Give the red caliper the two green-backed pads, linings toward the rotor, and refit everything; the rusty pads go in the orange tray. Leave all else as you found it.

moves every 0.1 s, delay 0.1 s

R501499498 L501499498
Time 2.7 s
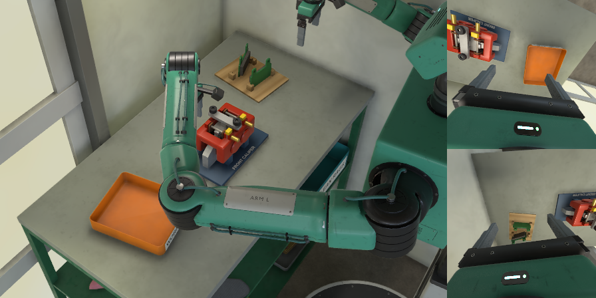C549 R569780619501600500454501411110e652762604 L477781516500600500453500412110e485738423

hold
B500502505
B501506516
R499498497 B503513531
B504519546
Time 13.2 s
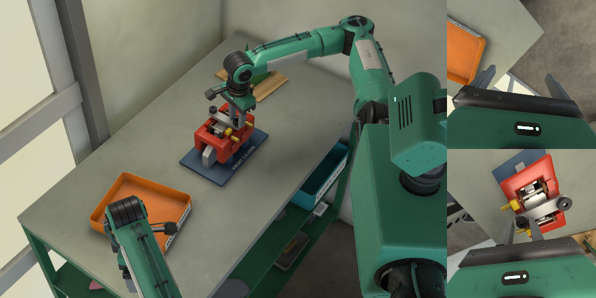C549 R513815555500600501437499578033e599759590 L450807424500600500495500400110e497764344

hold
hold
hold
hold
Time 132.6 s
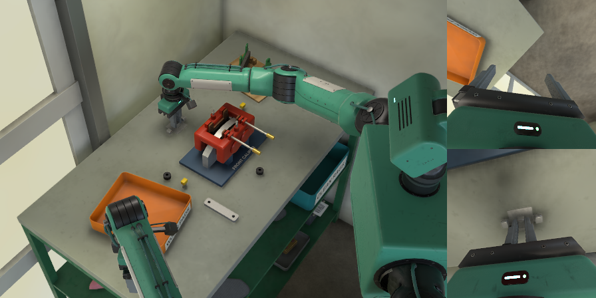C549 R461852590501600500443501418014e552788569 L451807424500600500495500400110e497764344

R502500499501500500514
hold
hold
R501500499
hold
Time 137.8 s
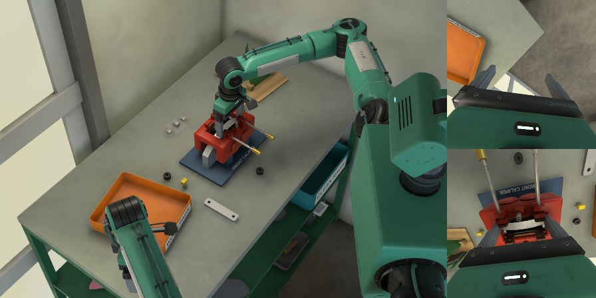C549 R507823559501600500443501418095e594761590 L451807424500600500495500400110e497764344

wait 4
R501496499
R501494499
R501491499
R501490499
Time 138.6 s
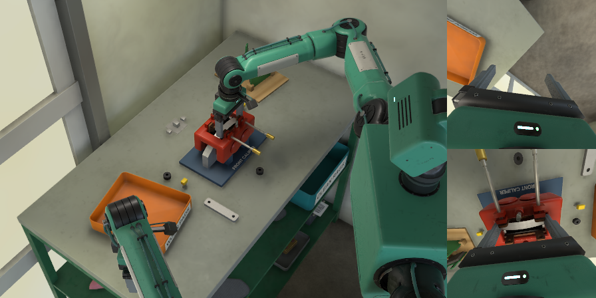C549 R507823559501600500443501418095e594761590 L450808424500600500495500400110e497764344

R501491499
hold
hold
R501494500
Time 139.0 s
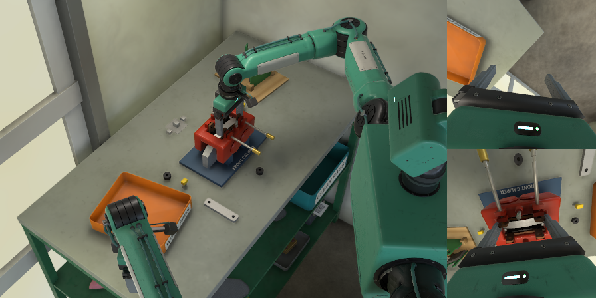C549 R507821559501600500443501418095e594760590 L450807424500600500495500400110e497764344

hold
hold
hold
R501492499
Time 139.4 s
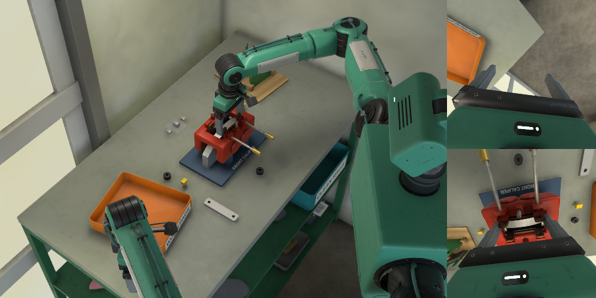C549 R507821560501600500443500418095e595760590 L450807424500600500495500400110e497764344

R501487499
R501481499
R501477499
R502475499
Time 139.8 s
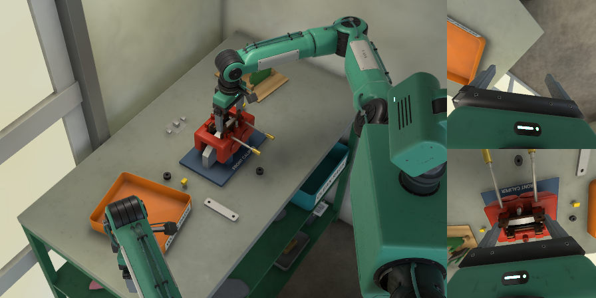C549 R507816560501600500443501418095e595760590 L450807424500600500495500400110e497764344

R502474499
R502471499
R501467499
R500464498
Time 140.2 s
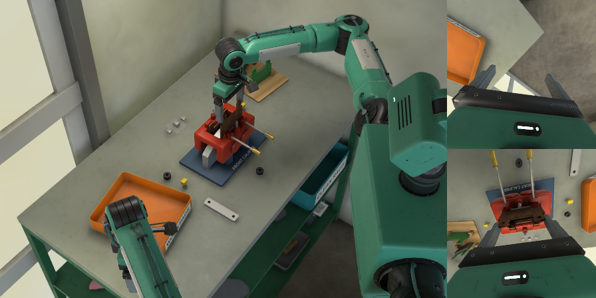C549 R507805560501600500443501418095e595758590 L450807424500600500495500400110e497764344

R497467495e487505499
R489473490501499501500
R480479484502498503500
R470488477502498504500
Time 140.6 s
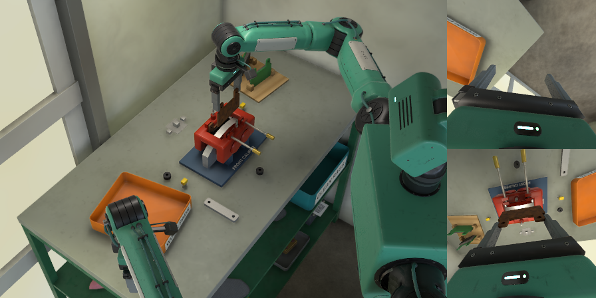C549 R502792556499600502444501417095e585763589 L451807424500600500495500400110e497764344

R463494472502498504500e452518487
R460497469502497504500e452505486
R459496469503497505500e455500485
R459497469503497505500e456499483
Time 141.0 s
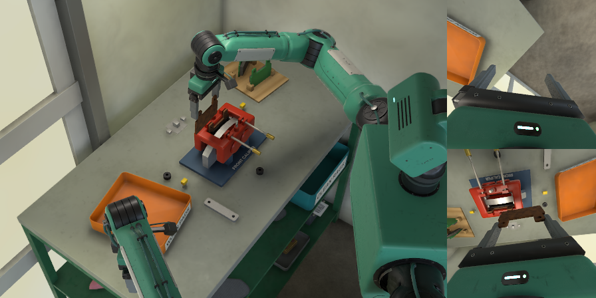C549 R487791546494600504447501415095e570767584 L450808424500600500495500400110e497765344

R459498469502497505500
R460500469502497505500
R461503470502497505500
R462508471503497505500
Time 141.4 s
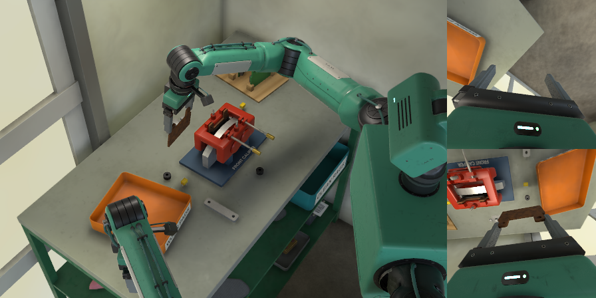C549 R468791533487599508451500413095e551768576 L450807424500600500495500400110e497764344

R463514472503497505500
R465521474502497504500
R466526475501497504500
R467529475502497504500
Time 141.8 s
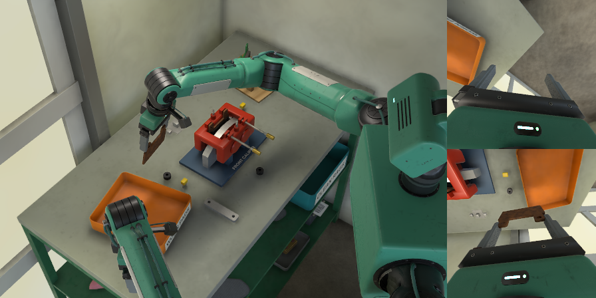C549 R452798521480598510454500411095e538772565 L450807424500600500495500400110e497764344

R467529475502498504500
R468529475502498504500e478510473
R468529476502497504500e479509472
R469528477502497504500e480514469
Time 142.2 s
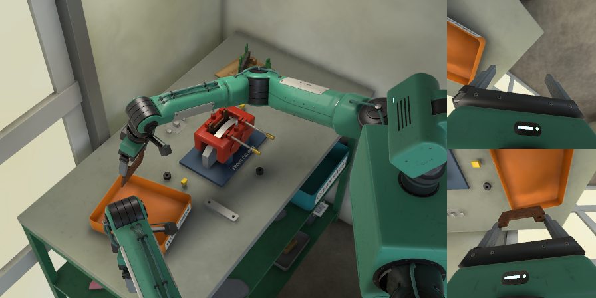C549 R434813509474596513458501409095e526777551 L450807424500600500495500400110e497764344

R471526478502498504500e483516469
R479519484501498503500
R488512490501499502500
R496506496
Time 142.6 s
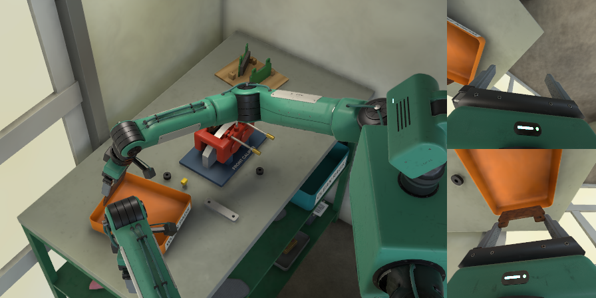C549 R425821502470594514461501408095e521781543 L450808424500600500495500400110e497765344

hold
hold
hold
R501498499
hold
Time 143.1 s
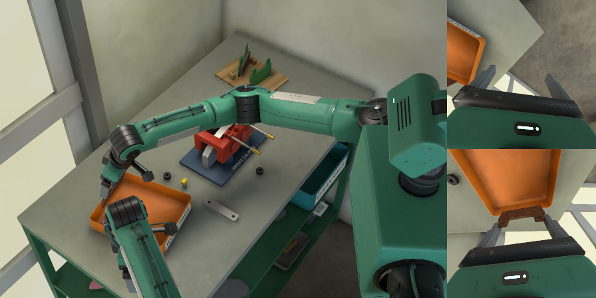C549 R424823502470594514461501408095e520782541 L450807424500600500495500400110e497764344

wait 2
R501502500500500501506
R501507500
R502515501
R502521501
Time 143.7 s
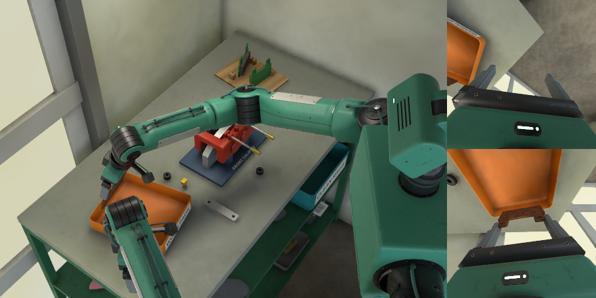C549 R424825502469594514461501408096e520783541 L451807424500600500495500400110e497765344

R501524501
R501521501
R501514500
R502508500
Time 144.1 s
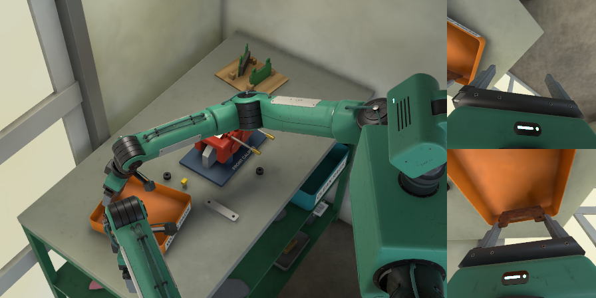C549 R424835503469594514461501408096e522788541 L450807424500600500495500400110e497765344

R505503498
R508502497
R512504495
R516508494500500499500
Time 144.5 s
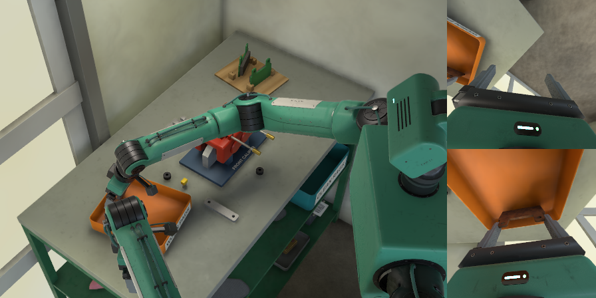C549 R425838502468594514461501408096e523789541 L451807424500600500495500400110e497764344

R516513493e505505502
R515515494500500499506
R513517495
R511518496
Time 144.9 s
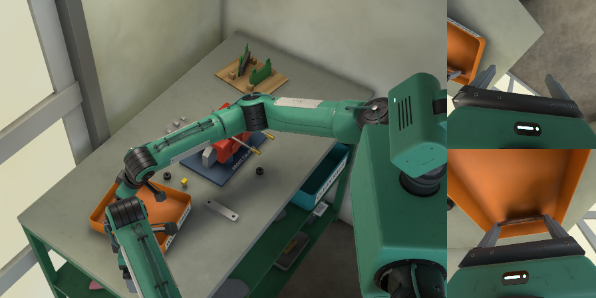C549 R432843499469594514461501408096e527793544 L451807424500600500495500400110e497764344

R508516497
R506515497
R505512498
R503509499
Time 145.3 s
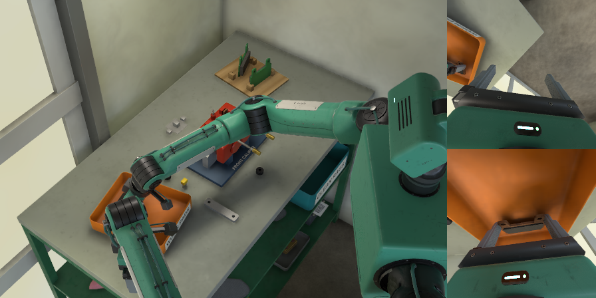C549 R435849498469594514461501408096e528795544 L451807424500600500495500400110e497764344

R502505499
hold
hold
R501500500500500499514
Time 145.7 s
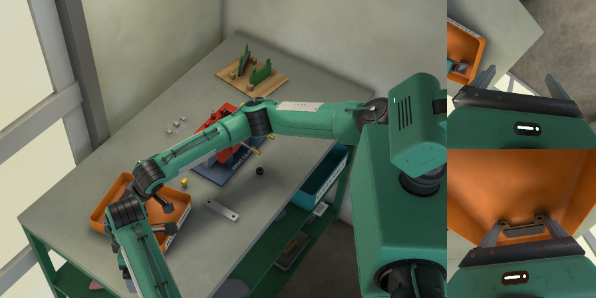C549 R435852498468594514460501408096e529796543 L451807424500600500495500400110e497764344

hold
hold
hold
hold
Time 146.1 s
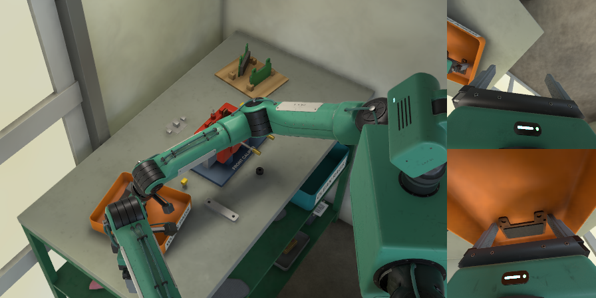C549 R435853498469594514461501408110e529797543 L450807424500600500495500400110e497764344

hold
hold
R501490499
R501479500
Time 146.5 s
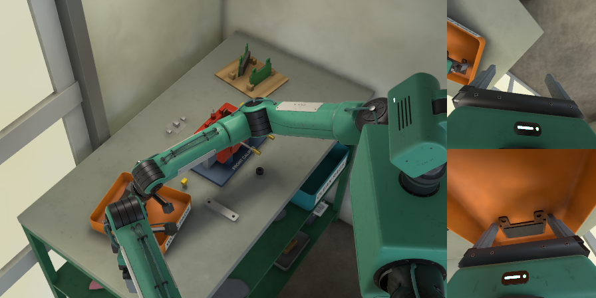C549 R435851498469594514461501408110e528796543 L450807424500600500495500400110e497764344

R504466503
R508458506e499483512
R514456514e504481519
R520459521e511483524
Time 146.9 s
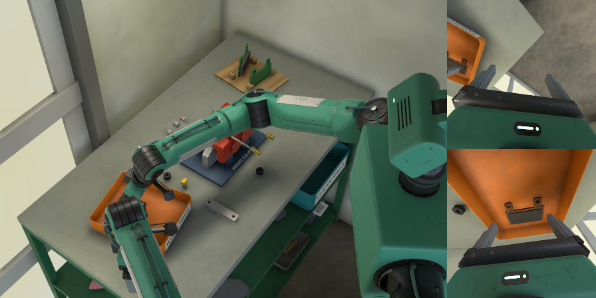C549 R437837500469594514461501408110e528791547 L451807424500600500495500400110e497764344

R523460524
R524460524
R524462525499500499500
R525465526499501498500
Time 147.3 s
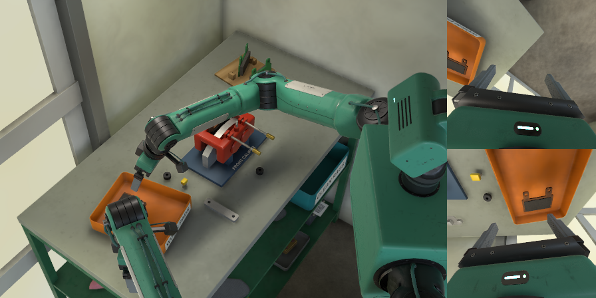C549 R448818512469594514461500408110e537782561 L451807424500600500495500400110e497764344

R528472528498503496500
R531479530497504494500
R534488533496506491500
R536495534494507489500e525489520
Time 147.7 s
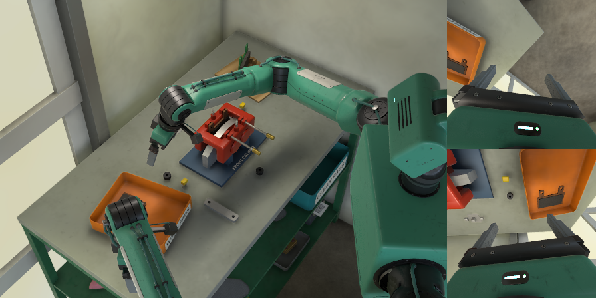C549 R462808526478597511455500411110e547777571 L451807424500600500495500400110e497764344

R538498535493508488500
R538499536494508488500
R538500536495506490500
R537500536496505492500
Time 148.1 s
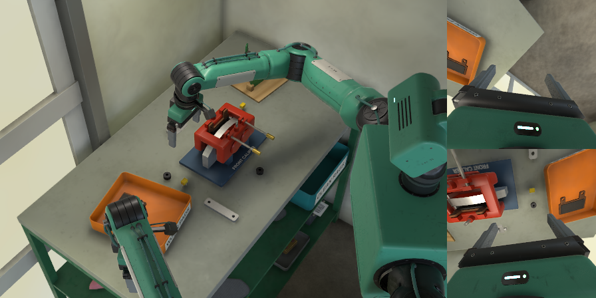C549 R476808540494600504447500415110e558774578 L451807424500600500495500400110e497764344

R536499535497504495500
R535499535499502497500
R533500534
R530500532
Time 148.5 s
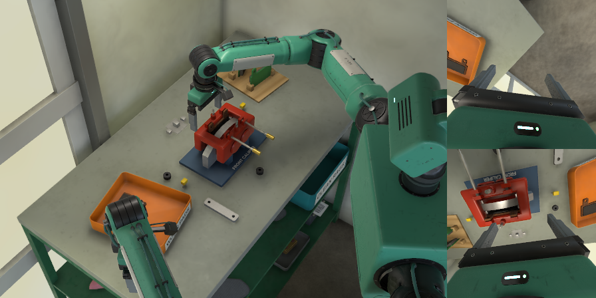C549 R493809557500600501443501418110e580766587 L451807424500600500495500400110e497764344

R523499523
R514499514
R507499506
hold
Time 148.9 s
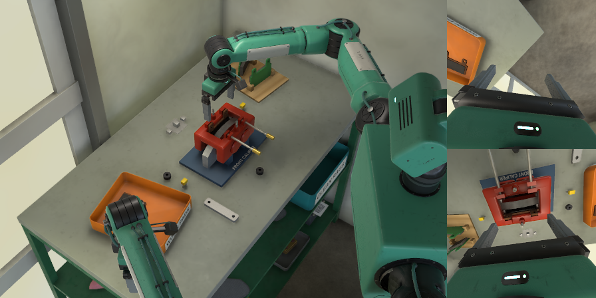C549 R499809565500600501443501418110e588761589 L451807424500600500495500400110e497765344

hold
hold
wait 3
R501503499
R501508499
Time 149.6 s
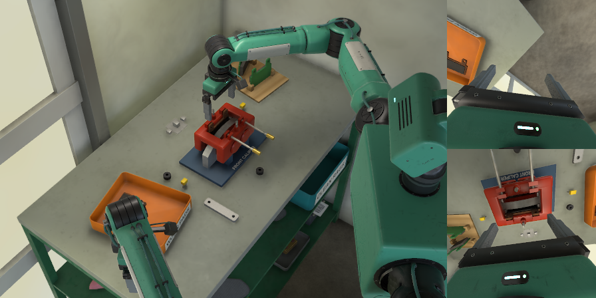C549 R500809565501600501443501418110e589760589 L451807424500600500495500400110e497765344

R501515499
R500520499
R500523499499500500500
R501522498
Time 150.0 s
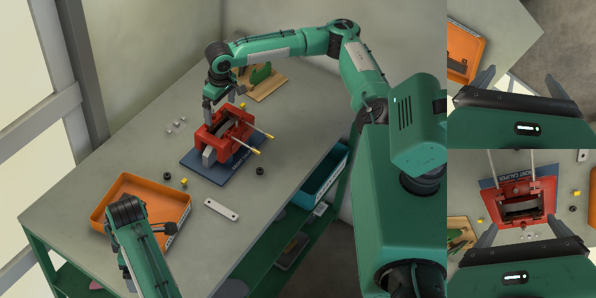C549 R499817565501600501443501418110e589762589 L451807424500600500495500400110e497765344

R501517498
R501510499
R501504499
hold
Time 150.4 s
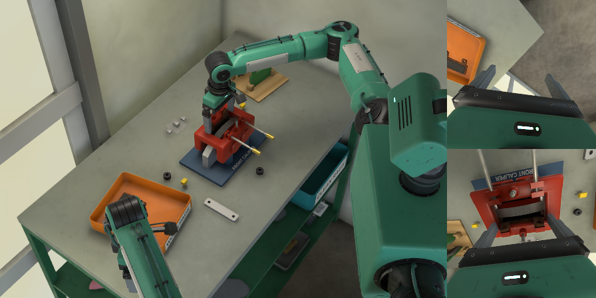C549 R499824565501600500443500418110e589763589 L451807424500600500495500400110e497765344

hold
R501499499500500500460
R501499499500500500460
R501499499500500500460
